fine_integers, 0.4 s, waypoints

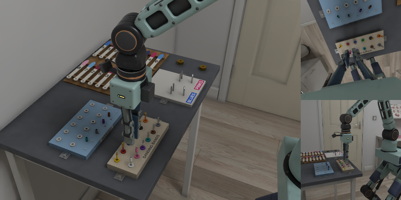R 471 1 84, 1 0 -100, -16 -99 0, 14. Base. Camera 272 603 686, 19 -77 -61, -96 -26 2
47057,123,8442,31305,-2569,122,1415,0,0,0

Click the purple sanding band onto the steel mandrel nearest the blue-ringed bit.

57223,-7801,7917,31310,-2577,69,1416,8,-1,-1
